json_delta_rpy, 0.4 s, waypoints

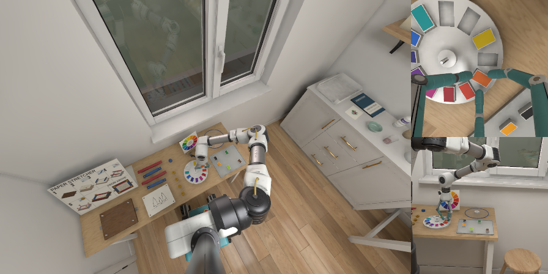R 400 -125 784, 0 0 -100, 37 -93 0, 31, tips 0 -20 198, 20 11 199, -20 11 199. Base. Camera 38 -28 1995, 44 -15 -89, -33 -94 0

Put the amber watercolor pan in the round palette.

{"arm": {"position": {"x": -13.0, "y": -59.0, "z": 19.1}, "rotation": {"roll": 0.1, "pitch": -0.1, "yaw": 33.3}, "grip": 0.19, "thumb": {"thumb_x": 0.0, "thumb_y": -3.7, "thumb_z": 1.2}, "index": {"index_x": -0.3, "index_y": 0.5, "index_z": 0.1}, "middle": {"middle_x": -0.2, "middle_y": 0.2, "middle_z": 0.0}}, "base": {"forward": 0.0, "left": -0.1, "turn_left": 0.0}}
